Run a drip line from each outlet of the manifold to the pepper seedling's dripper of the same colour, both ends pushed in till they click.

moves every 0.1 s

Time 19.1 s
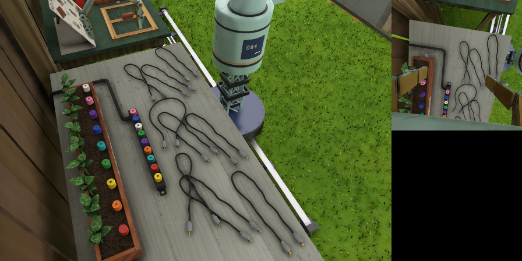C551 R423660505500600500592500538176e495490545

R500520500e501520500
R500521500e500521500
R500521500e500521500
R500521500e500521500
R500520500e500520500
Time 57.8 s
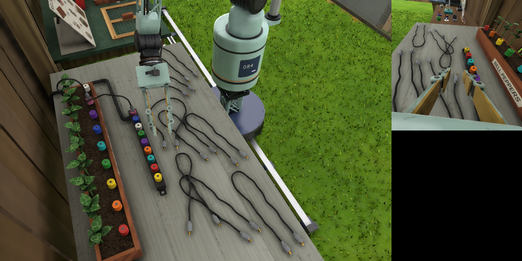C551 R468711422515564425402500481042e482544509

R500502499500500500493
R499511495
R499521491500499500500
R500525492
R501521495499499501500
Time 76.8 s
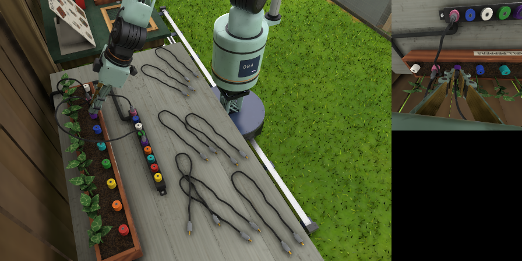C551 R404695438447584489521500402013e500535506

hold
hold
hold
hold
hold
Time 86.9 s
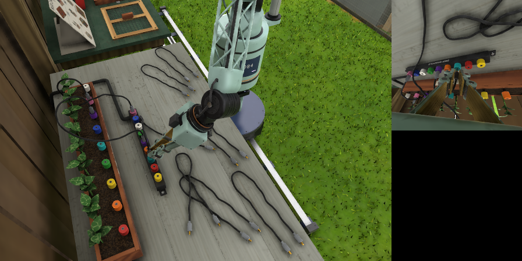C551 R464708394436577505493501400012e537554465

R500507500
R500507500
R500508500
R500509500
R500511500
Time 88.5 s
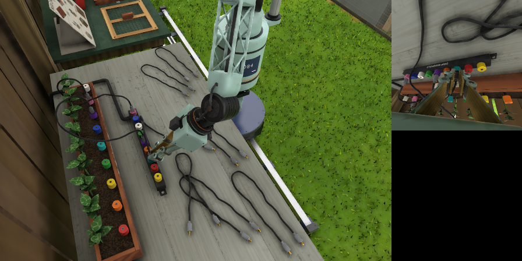C551 R464712394436577504493500400012e536556463

hold
hold
hold
hold
hold
R505495500500499500500
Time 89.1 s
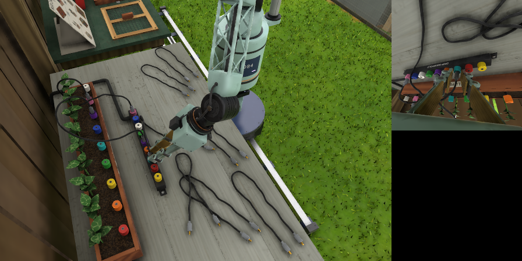C551 R464711394436577505492500400027e536556463

R514486500500498501500
R525476502500498499500
R533471505500499494500
R534472509502500488500
R531477509503502483500
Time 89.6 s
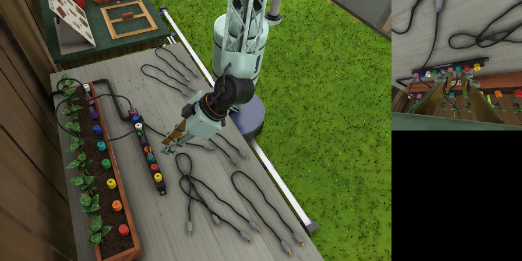C551 R477699396442581503496500400027e543545473

R528484509503504479500
R527488510503504476500
R526492511502503475500
R524495512501503473500
R523500512500502472500
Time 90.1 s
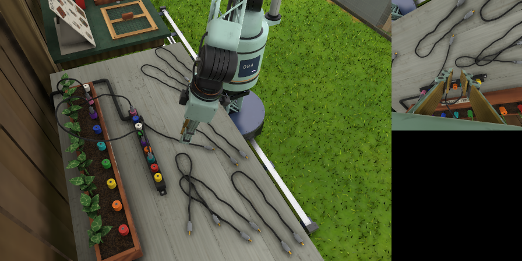C551 R493693401479597508491506401027e537537483

R521503512498502471500
R521508513497503470515
R518511513496504469500
R516516512494505467500
R514520512492506467500
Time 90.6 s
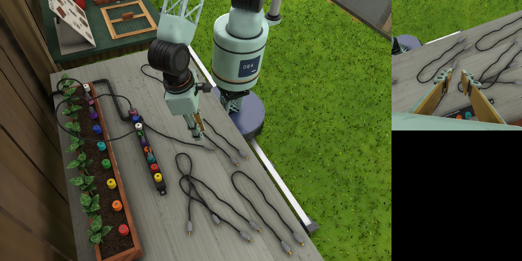C551 R504698408530595500489504401037e518539487

R512526511491507468500
R510529509491509470500
R507531506494508476500
R506530504497505485500
R506526502500502492500
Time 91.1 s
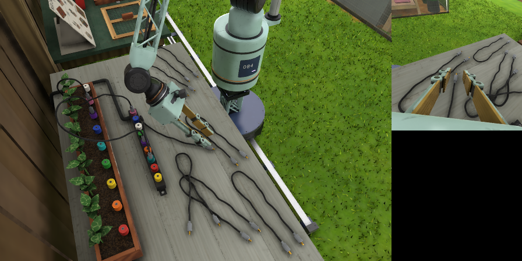C551 R510713412567573484477499403042e494556483

R503517501
R501509500
R500502500500500500500
R500501500
hold
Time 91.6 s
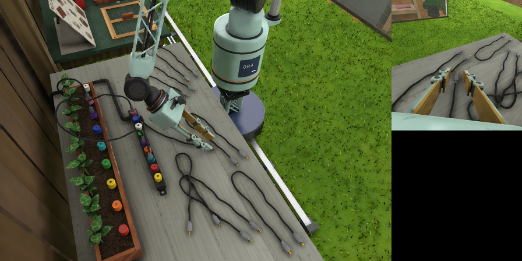C551 R510718412569571484477500403042e491561480

hold
R498501499500502500493
R496503498500504500500
R497507499500504501500
R500509500
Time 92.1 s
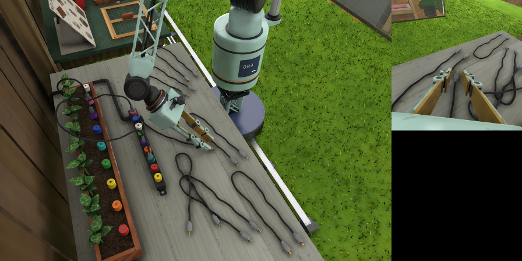C551 R509720412568571481473500404035e491561480

R502509499500501500500
R502509499
R501506500
R501502500
hold
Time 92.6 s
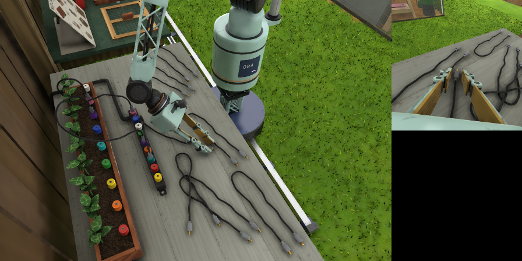C551 R510723412568571480472500404035e490563479

R500500500500500500465
hold
hold
hold
hold
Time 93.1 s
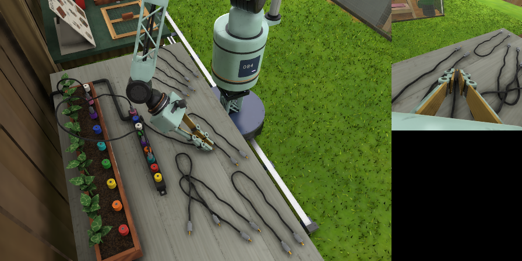C551 R510723412568571480472500404013e490563479

hold
hold
hold
R499487500499500501500
R496473500497500503500
R489459499497498509500
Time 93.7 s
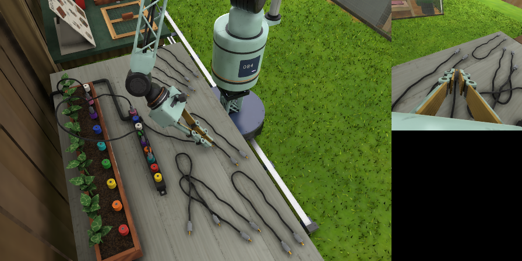C551 R509716412565573478472496404013e492558482

R483454497499495515500
R480454495502492522500
R477460493503490527500
R474465493503491529500
R469467492503492530500
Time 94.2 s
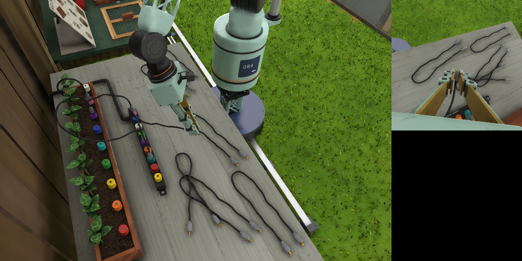C551 R496693410532594488490491401013e512536495

R464469492502494530500
R459472492501495530500
R455477492500495529500
R453480492500496528500
R451485492500497527500
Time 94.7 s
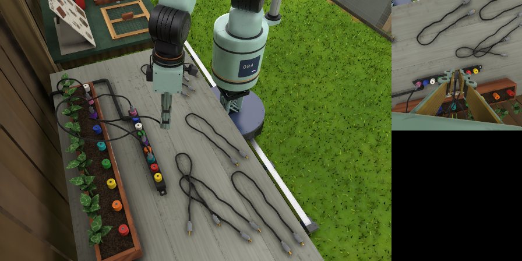C551 R472680406484598490504491400013e526528500

R450488493499497525500
R450492493499496523500
R451494493499496522500
R452498493499496521500
R453502494499495520500
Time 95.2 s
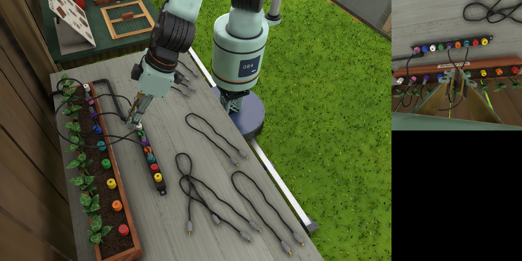C551 R445677403451586487514493401013e526529498

R456505494499494518500
R459508495499494516500
R465510496500494514500
R470513496500494512500
R476516496500496509500
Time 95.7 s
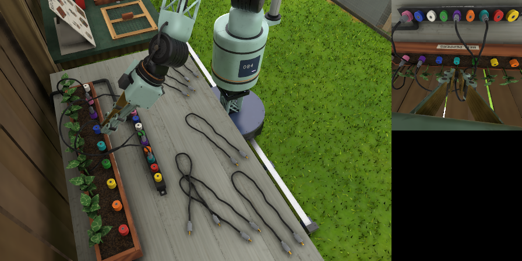C551 R425682401434573481526499403013e520535492

R480520497500497506500
R487517498
R495511500500500501500
R499505500
hold
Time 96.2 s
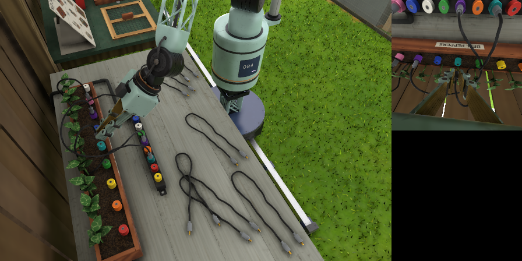C551 R421688401432570481527500404013e516541487

hold
hold
R500507500
R500513499501499499500
R499513499
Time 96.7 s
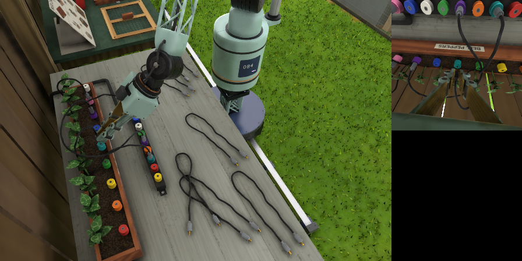C551 R421692401432571481528501404013e515542486

R500509500
R500508500499500500500
R500508500
R500508500
R500509500
